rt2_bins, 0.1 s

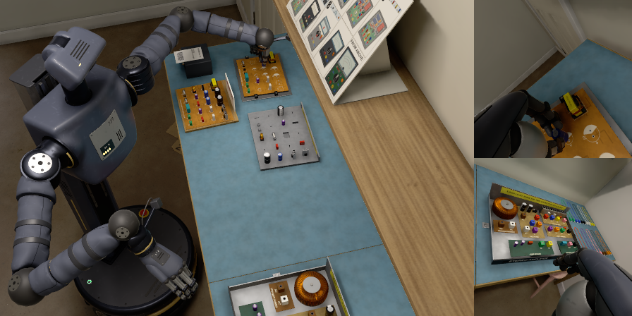R 544 -277 224, 0 0 -100, 100 0 0, 96, tips 15 -12 123, 21 106 124, 4 106 125, -13 107 122, -28 104 102. L 251 765 58, -1 1 -100, 63 -78 -1, 8, tips 16 -35 124, 24 -59 125, 6 -57 125, -10 -42 56, -22 -42 51. Base. Camera 1069 -729 1486, -35 53 -77, 87 50 -6

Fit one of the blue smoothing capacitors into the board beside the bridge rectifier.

0 128 128 128 128 128 128 0 128 128 128 128 128 128 128 128 128 128 128 128 128 128 128 128 128 128 128 128 128 255 128 128 128 128 128 128 128 128 128 128 128 128 128 128 128 128 128 128
